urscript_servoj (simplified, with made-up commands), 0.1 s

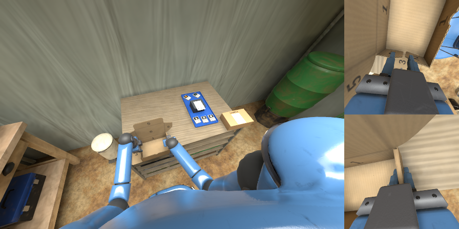R joints -19 -5 91 -11 -57 22, 501 -110 828, 53 1 -85, 1 -100 0, 16. L joints -11 4 96 7 -91 -77, 480 108 876, 13 -14 -98, -99 -3 -13, 36. Torso joints 772. Base. Head -17 52. Camera 97 -24 1691, 59 -18 -79, -29 -96 0
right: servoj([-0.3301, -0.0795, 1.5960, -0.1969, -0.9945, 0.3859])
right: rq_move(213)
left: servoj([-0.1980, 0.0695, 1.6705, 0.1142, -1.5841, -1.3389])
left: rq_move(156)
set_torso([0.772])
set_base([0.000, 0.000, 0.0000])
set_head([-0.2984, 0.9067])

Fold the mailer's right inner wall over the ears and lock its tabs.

right: servoj([-0.3485, -0.0563, 1.5636, -0.2287, -1.0286, 0.4010])
right: rq_move(172)
left: servoj([-0.1957, 0.0757, 1.6281, 0.1157, -1.5681, -1.3445])
left: rq_move(149)
set_torso([0.770])
set_base([0.000, 0.000, 0.0003])
